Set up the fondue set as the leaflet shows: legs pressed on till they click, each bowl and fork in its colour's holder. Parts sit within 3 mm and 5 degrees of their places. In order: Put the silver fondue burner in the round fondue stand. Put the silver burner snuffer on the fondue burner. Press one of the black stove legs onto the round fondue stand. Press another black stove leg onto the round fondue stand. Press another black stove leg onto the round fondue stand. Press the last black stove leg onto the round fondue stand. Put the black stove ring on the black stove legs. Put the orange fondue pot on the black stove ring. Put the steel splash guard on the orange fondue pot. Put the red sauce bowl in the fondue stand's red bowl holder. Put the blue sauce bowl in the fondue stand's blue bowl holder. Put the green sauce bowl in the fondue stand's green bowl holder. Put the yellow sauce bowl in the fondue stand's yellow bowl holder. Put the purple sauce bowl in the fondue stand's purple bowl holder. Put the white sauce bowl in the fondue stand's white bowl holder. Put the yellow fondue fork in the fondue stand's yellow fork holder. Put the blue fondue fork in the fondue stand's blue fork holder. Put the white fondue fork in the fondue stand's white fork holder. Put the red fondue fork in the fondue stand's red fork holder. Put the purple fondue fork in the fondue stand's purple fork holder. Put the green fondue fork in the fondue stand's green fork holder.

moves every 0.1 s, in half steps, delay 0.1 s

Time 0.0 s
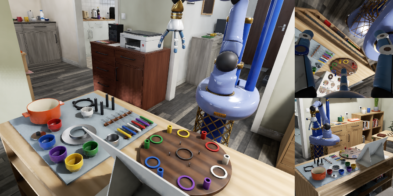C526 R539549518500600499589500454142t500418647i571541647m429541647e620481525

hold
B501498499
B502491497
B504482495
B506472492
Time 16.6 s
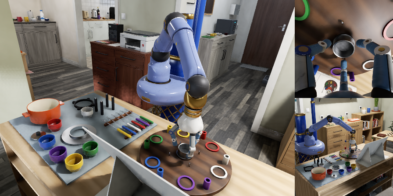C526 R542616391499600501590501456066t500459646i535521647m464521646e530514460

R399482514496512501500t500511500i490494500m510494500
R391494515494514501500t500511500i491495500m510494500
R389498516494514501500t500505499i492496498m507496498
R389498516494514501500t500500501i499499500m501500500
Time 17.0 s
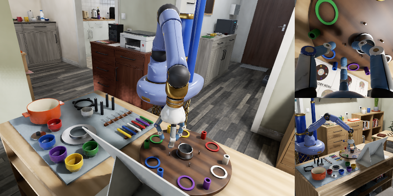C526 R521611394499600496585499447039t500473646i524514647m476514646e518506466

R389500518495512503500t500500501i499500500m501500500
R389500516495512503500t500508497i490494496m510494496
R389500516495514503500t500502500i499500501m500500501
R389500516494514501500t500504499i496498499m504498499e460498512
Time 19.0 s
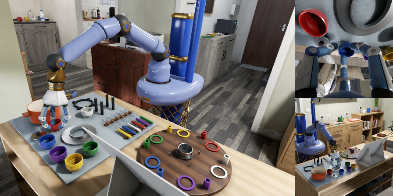C526 R406611410488597479551488415033t500476647i521512646m479512646e466527478

R425510511495510503500
R453516507
R478514502
R492506500498502502500
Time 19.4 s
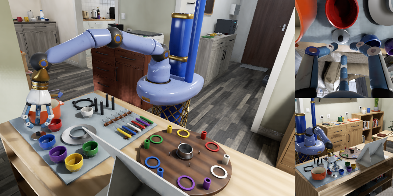C526 R392613412486596477547486413033t500476647i521512646m479512646e461536479

hold
hold
R499522504
R500542508
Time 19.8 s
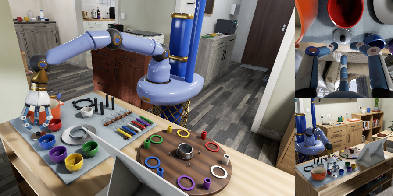C526 R391614412485596477547486413033t500476647i521512646m479512646e461537479

R499544506
R500528502t500503500i498499500m502499500
R500518500t500505500i496498500m504498500
R502514500t500505500
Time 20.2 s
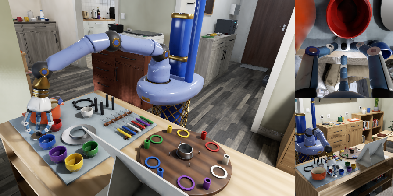C526 R391622413485596477546486413031t500477647i520512646m480512646e460540478

Rt500502499i498499499m502499499
R500502500t500507497i491495496m509495496
Rt500511495i485491493m515492493
Rt500516493i480488489m519489489
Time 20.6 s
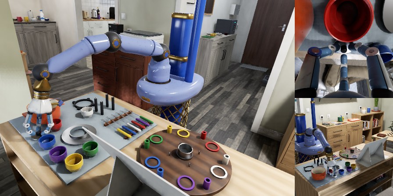C526 R391623413485596477547486413022t500482646i516510645m484509645e460540478

Rt500518490i478487485m521487485
Rt500515492i482490488m517490489
Ri482490487m514491491
R500498500t500516491i481489486m515491490
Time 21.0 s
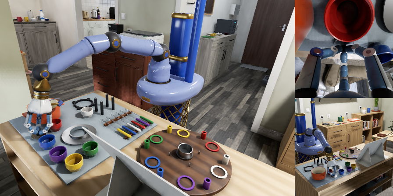C526 R391623413485596477547486413008t500487644i510506643m492505642e460540478

R500494500t500518489i479488484m517489488
R500486500
R502478500i479487484
R500470500i480486484
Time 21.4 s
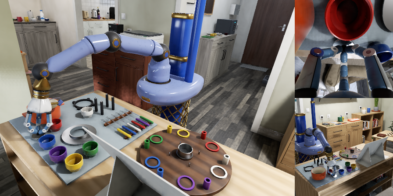C526 R391622413485596477547486413007t500488643i509507643m491505642e460539479

R500464500t500516490m519490486
R498470500
R500484500
hold
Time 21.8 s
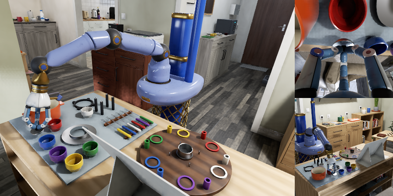C526 R391615413485596477547486413006t500489643i509507643m491505643e460536479

hold
Rt500515491i482485484
R508488498
R524468497
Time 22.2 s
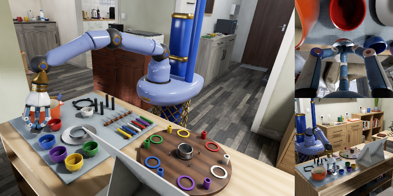C526 R391615413485596477546486413006t500488643i509507643m491505643e460536479

R551456492
R584462490e552414496
R605476485500500498500e564414493
R613488486
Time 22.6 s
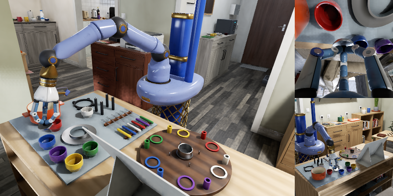C526 R404608411485596476546486413006t500488643i509507643m491505643e467524479

R617496483i482484485m519491486
R617498483
R617498483
R617498485500500498500
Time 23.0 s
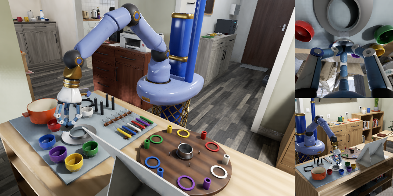C526 R428607408485596476546485412006t500488643i509506643m491505643e481510478

R617498485
R615498485
R617500485500498500500
R617500483
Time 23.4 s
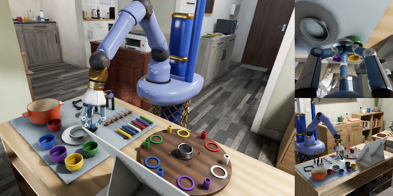C526 R452607404485596475546484413006t500488643i509506643m491505643e494502477

R617498483
R615498483
R617500485500500498500
R615500485
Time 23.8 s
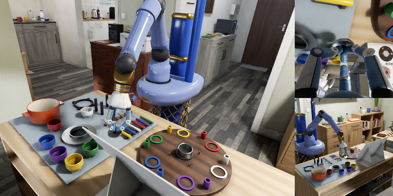C526 R479607400485595474546483413006t500488643i509506643m491505643e511497476

R615498483
R615500483500500500500i482483484m520491486
R615500483
R615500483
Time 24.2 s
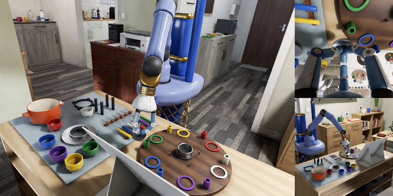C526 R501607397485595474546483413006t500488643i510506643m491505643e521496475

R615498483498500498500
R615500485
R615500483e569514499
R613498484e567518499
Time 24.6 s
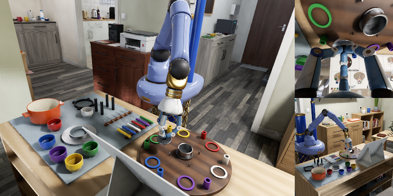C526 R528607393486595473546482413006t500488643i510505643m492505643e538499475

R595504487
R566514491
R536518495
R516508497
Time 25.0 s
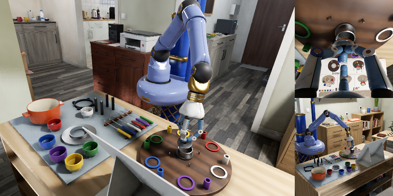C526 R543609391486595473546482413006t500488643i510505643m492505643e546503474

hold
R498498500498500500500
R498500500
hold
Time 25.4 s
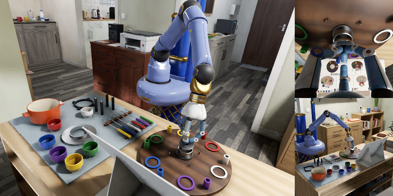C526 R543609391486595472546481413006t500488643i510505643m492505643e547503474

hold
R498510502495500497500
R496520503493500495500
R496520503493500497500
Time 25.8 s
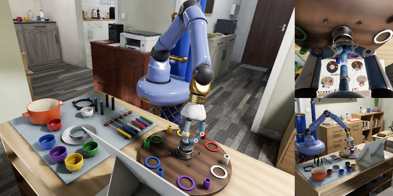C526 R543611391487595470546479414006t500488643i510505643m492505643e547503474

R500516502
R502514502t500513493i484486487m516492488
R498516502t500514492i483485485m518491486
R498516502t501515491i482484484m519490485
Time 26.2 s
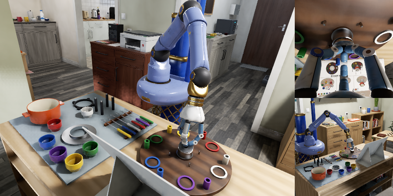C526 R543613391488594467546476414006t500489643i510506643m492506643e547503473

hold
Ri479488485m519488485
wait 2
R500506500
R500498500
R498490500
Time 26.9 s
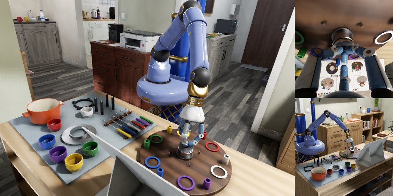C526 R543613391488594468546477414006t500489642i510506643m492506643e547503473

R498484500
R500486500
hold
R500498500
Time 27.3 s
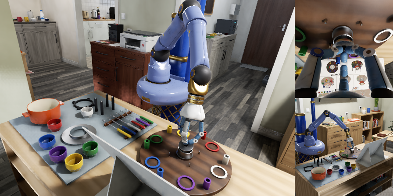C526 R543611391488594468546477414006t500489642i509507643m491505643e546502474

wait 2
R500504502498500500500
R501510504496500503500
R500514502
R500514500
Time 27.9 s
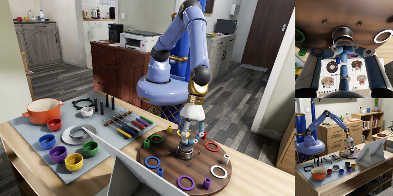C526 R543612391487594467546476414006t500489642i509507643m491505643e547502474

R500514500
R500514502i481486485m520489484
hold
R498514502
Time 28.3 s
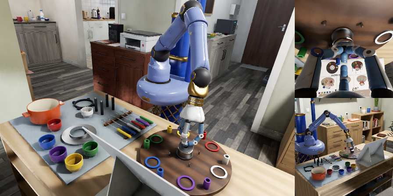C526 R543613391486593466546476415006t500489642i509507642m491506643e548503474

hold
hold
R500506502
R500498502
R500488502
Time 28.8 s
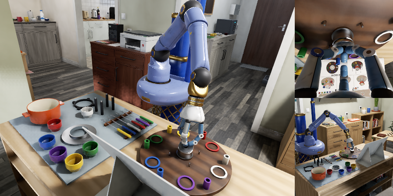C526 R543613391486593467546476414006t500489642i509507643m491506643e548503474

R500482502
R500486500
hold
hold
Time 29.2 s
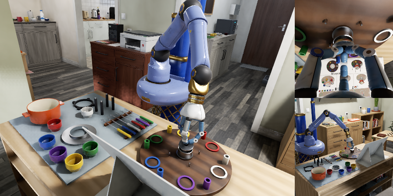C526 R543611391487593467546476414006t500489642i509507643m491505643e547502475

hold
R500504500502500498500
R500510500505500497500
R500514498i482485485m521490484
R500514500
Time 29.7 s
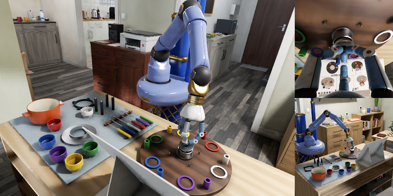C526 R543612391488594469545478414006t500489642i509507643m491505643e547502474

R500514500
R500514500
hold
Rm520490486
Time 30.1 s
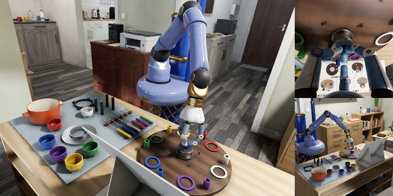C526 R543614391488594469546477414006t500488643i510505643m492506642e547504473

Rt500516490i480488485m519490486
hold
Rt500513493i485491490m515492490
R500502500t500504498i495497497m505497497
R500498500t500499500i501500500m499500500
Rt500499500i501500500m499501500
Rt500499500i501500500m499501500
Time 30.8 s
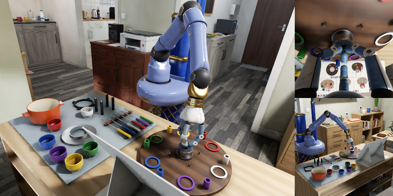C526 R543614391488594469546478414009t500486644i511506643m491506642e547504473

Rm499501500
hold
R498494500t500500499
R496472501
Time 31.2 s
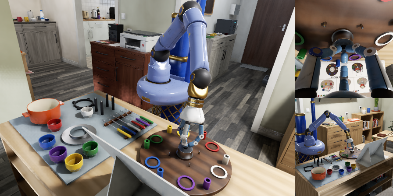C526 R543614391488594469546478414011t500485644i512506643m490507642e547504473

R491450506502502498500t500499499i501501499m498501500
R468438523504504497500t500495501i504503501m495503502
R441442542507506496500t500493502i506504502m492504503
R420458559509506496500t500493503i506505503m492504503
